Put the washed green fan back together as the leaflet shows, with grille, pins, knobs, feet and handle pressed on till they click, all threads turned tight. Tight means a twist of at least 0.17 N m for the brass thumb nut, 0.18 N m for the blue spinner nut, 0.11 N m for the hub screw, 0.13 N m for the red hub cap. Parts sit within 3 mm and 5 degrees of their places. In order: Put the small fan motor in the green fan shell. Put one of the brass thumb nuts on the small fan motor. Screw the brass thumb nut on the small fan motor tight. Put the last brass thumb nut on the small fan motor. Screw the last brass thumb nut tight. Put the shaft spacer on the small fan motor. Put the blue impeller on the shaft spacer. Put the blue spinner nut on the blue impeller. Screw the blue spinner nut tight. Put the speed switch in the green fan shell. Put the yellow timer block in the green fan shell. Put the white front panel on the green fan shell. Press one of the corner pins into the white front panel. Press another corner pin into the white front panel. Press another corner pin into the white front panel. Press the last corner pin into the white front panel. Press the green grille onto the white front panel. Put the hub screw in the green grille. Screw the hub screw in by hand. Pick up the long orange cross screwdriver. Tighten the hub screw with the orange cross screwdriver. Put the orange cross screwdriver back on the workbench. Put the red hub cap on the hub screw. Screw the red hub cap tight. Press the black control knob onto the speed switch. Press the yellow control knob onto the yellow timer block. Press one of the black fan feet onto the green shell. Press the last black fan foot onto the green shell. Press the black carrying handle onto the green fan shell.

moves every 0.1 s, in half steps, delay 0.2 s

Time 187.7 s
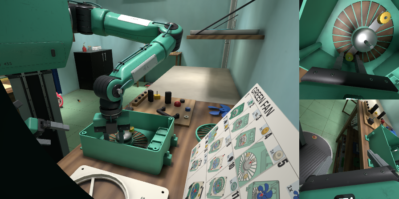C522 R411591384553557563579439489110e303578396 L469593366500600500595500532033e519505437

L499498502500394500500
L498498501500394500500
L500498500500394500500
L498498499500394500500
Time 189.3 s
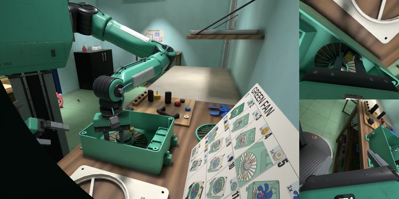C522 R411591384553557563579439489110e304578396 L469593366500600501405500468033e513528447

L500498500498394499500
L498498501500394500500
L498500501500394500500
L498500501500394500500e483530510
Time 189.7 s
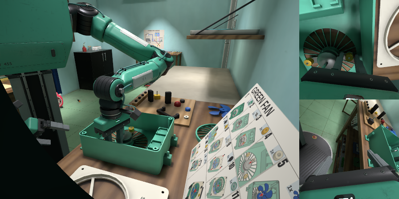C522 R411591384553557563579439489110e304578396 L469592366500600500455500410033e510534449

L500498500500394500500
L498498499500394500500
L498500501500394500500e477534508
L498498501500418500500
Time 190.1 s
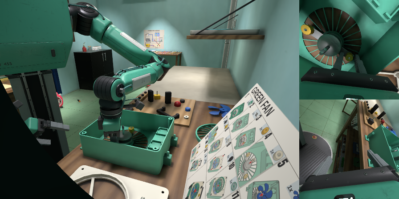C522 R411591384553557563579439489110e304578396 L469593366500600500532500405033e505542451

L500498500498458499500
hold
hold
L498498501500502500467
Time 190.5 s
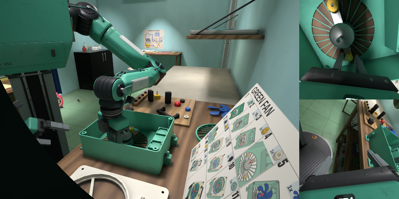C522 R411591384553557563579439489110e304578396 L469593366500600500572500431033e503545452

hold
hold
hold
hold
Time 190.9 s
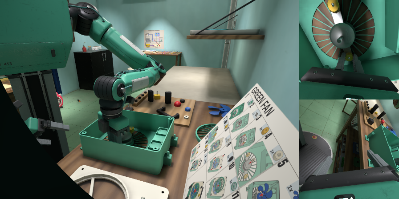C522 R411591384553557563579439489110e304578396 L469593366499600500572500430023e503545452

hold
L498498501501540498500
L498498499501582498500
L498498499501598498500e523464490
L498498501500598500500
L498498501500600500500
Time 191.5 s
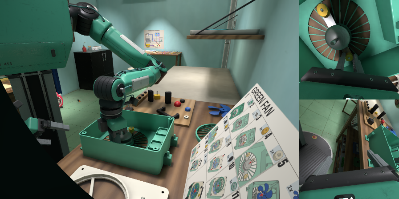C522 R411591384553557563579439489110e304578396 L469593366500600500532500405023e506540451

L498498501500600500500
L498498501500600500500e520468489
L498498501500598500500
L498498501500598500500
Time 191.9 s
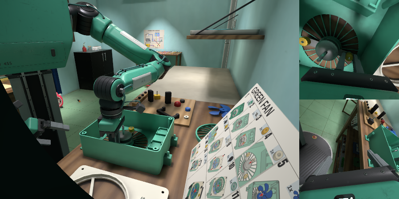C522 R411591384553557563579439489110e303578396 L469593366500600500469500405023e510534449

L498498501500594500500
L498498501500572500500e511476490
L498498501498548499500
L498498501500490500500
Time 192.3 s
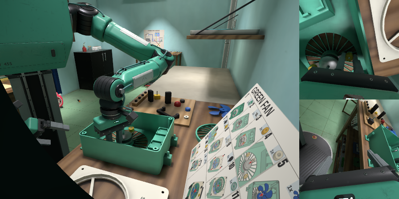C522 R411591384553557563579439489110e304578396 L469593366499600500413500450023e513528447

hold
hold
hold
hold
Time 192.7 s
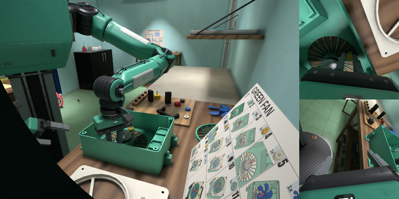C522 R411591384553557563579439489110e304578396 L469593366500600500415500447023e513529447

L498498499500506500500
L498498499500512500500
L498498499500516500500
L498498501500516500500
hold
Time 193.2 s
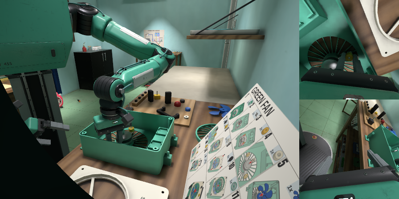C522 R411591384553557563579439489110e304578396 L469593366499600500413500451023e513528447

L498498501500504500500
hold
L498498499500502500500
hold
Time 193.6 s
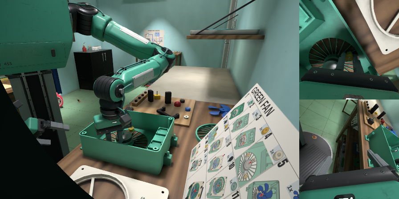C522 R411591384553557563579439489110e304578396 L469593366499600501410500456023e513528447

hold
L498498499500508500500
L498498499500512500500
L498498499498514499500
L498498501498514499500
L498498501500510500500
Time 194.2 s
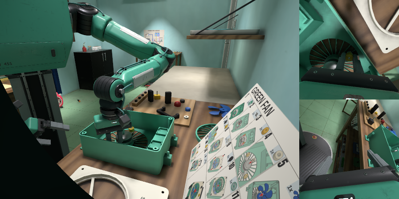C522 R411591384553557563579439489110e304578396 L469593366499600501408500461023e513528447

hold
hold
L498498499500508500500
L498498499500514500500
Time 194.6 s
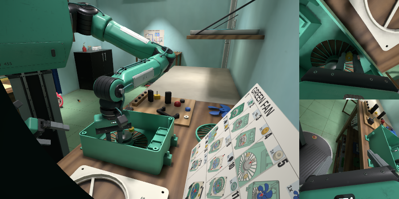C522 R411591384553557563579439489110e304578396 L469593366499600501406500466023e513527447

L498498499500518500500
L498498501500518500500
L498498501500518500500
L498498501500516500500
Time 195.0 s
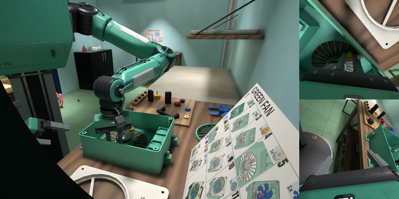C522 R411591384553557563579439489110e304578396 L469593366500600501403500476023e513527446

L498498501500512500500
hold
hold
L498498501500506500500
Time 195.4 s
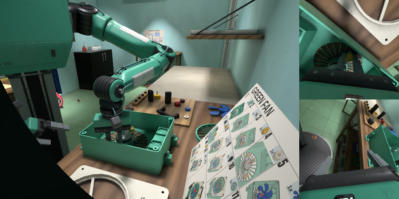C522 R411591384553557563579439489110e304578396 L469593366500600501401500485022e514526446

L498498501500510500500
L498498499500512500500
L498498499500512500500
hold
